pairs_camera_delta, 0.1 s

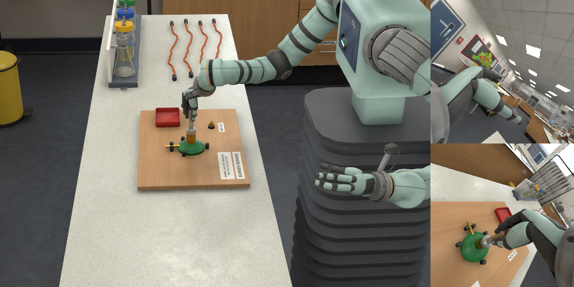R -72 -83 2138, -2 86 51, -53 -43 72, 8, tips 13 29 105, 20 50 105, 5 50 107. L 218 58 1464, -95 -25 19, 24 -20 95, 81, tips 13 10 103, 18 -89 104, 3 -89 105. Base. Camera 1145, 1 -86 -51

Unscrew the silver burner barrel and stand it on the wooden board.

R: position x=+0 y=+1 z=+1 rotation rx=+0.2 ry=-0.1 rz=-0.2 grip=-8 thumb thumb_x=+0 thumb_y=+3 thumb_z=-2 index index_x=+0 index_y=-4 index_z=+0 middle middle_x=+0 middle_y=-2 middle_z=-2 | L: position x=+0 y=+0 z=+0 rotation rx=-0.1 ry=+0.0 rz=+0.0 | base forward=+0 left=+0 turn_left=+0.0
